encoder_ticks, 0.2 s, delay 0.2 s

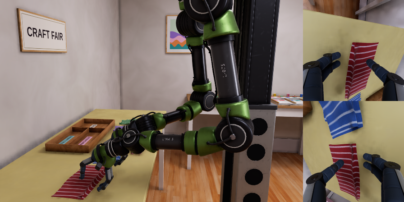R joints -37 -18 102 -64 -46 -104, 445 -90 860, 45 -6 -89, -89 11 -45, 46, tips 0 -32 145, 12 31 146, -12 31 147. L joints -21 -20 103 -41 -21 -134, 470 119 860, 45 -6 -89, 89 -7 45, 62, tips 0 40 145, 12 -39 146, -12 -39 147. Torso joints 730. Base. Camera 194 970 1326, 6 -98 -18, -100 -6 1
1626,1838,3207,1321,1528,864,46,0,-32,145,12,31,146,-12,31,147,1814,1820,3218,1583,1805,521,62,0,40,145,12,-39,146,-12,-39,147,730,0,0,2048

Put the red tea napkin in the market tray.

1620,1828,3244,1342,1510,833,46,0,-32,146,12,31,147,-12,32,147,1812,1809,3256,1623,1782,479,62,0,40,145,12,-39,146,-12,-40,146,730,0,0,2048
